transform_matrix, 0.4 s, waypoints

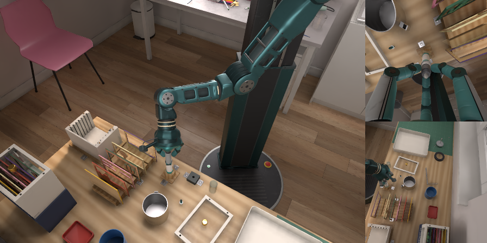R 274 -421 139, -1 0 -100, -100 -2 1, 24, tips 0 -20 151, 18 10 152, -18 10 152. Base. Camera 815 -384 959, -65 2 -76, 3 100 0
matrix: 0.024 -1.000 -0.007 0.274 -1.000 -0.024 -0.003 -0.421 0.003 0.008 -1.000 0.139; gripper: 0.024; thumb: 0.000 -0.020 0.151; index: 0.018 0.010 0.152; middle: -0.018 0.010 0.152
base: 0.000 0.000 0.000

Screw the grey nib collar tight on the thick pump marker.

matrix: 0.784 -0.621 -0.003 0.275 -0.621 -0.784 -0.004 -0.422 0.000 0.005 -1.000 0.140; gripper: 0.029; thumb: 0.000 -0.023 0.152; index: 0.020 0.011 0.153; middle: -0.019 0.011 0.152
